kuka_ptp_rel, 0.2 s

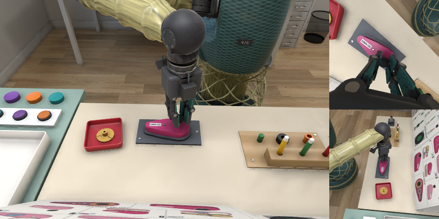R joints 116 48 73 103 108 89 -158, 729 -221 873, 0 0 -100, -51 86 0, 21. Torso joints 395. Camera 1164 -184 1311, -71 -12 -69, -17 99 -1

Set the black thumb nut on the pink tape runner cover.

PTP_REL {A1 -0.02, A2 0.09, A3 -0.02, A4 0.09, A5 -0.02, A6 -0.04, A7 -0.12}
GRIP(0.2)
